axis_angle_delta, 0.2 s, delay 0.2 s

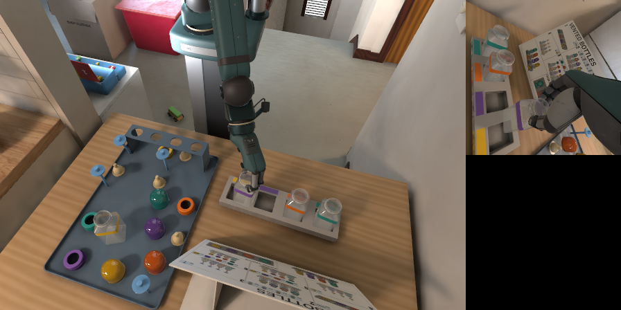R 577 273 172, 5 -8 -100, 82 57 -1, 34, tips 16 21 124, 20 70 125, 4 70 125. Base. Camera 983 313 812, -59 -12 -80, -23 97 2

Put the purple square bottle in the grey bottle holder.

position: -1.6 5.6 -0.9; rotation: 0.03 -0.05 1.00 5.0; gripper: 1.9; thumb: 0.2 3.3 -1.1; index: 0.0 -2.0 -0.6; middle: 0.1 -1.4 -0.5
base: 0.0 0.0 0.0
